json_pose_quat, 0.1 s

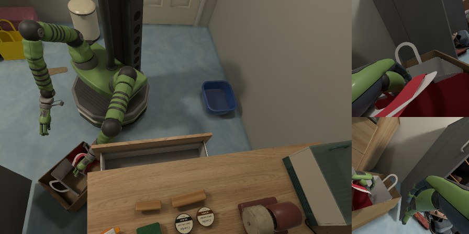R 595 28 429, 35 12 -93, 77 52 36, 32, tips 15 17 147, 23 64 144, 6 64 144. L 659 293 200, 45 -11 -89, -89 -14 -43, 8, tips 15 -29 146, 23 -52 144, 6 -53 144. Camera 718 833 1783, -47 -14 -87, -56 81 17
{"right": {"position": [0.595, 0.028, 0.429], "rotation": [0.128, 0.469, 0.863, 0.140], "gripper": 0.032, "thumb": [0.015, 0.017, 0.147], "index": [0.023, 0.064, 0.144], "middle": [0.006, 0.064, 0.144]}, "left": {"position": [0.659, 0.293, 0.200], "rotation": [0.112, -0.727, 0.645, -0.208], "gripper": 0.008, "thumb": [0.015, -0.029, 0.146], "index": [0.023, -0.052, 0.144], "middle": [0.006, -0.053, 0.144]}}

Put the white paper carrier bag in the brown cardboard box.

{"right": {"position": [0.595, 0.028, 0.430], "thumb": [0.015, 0.017, 0.146], "index": [0.023, 0.063, 0.144], "middle": [0.006, 0.063, 0.144]}, "left": {"gripper": 0.032, "thumb": [0.015, -0.017, 0.147], "index": [0.023, -0.064, 0.144], "middle": [0.006, -0.064, 0.144]}}
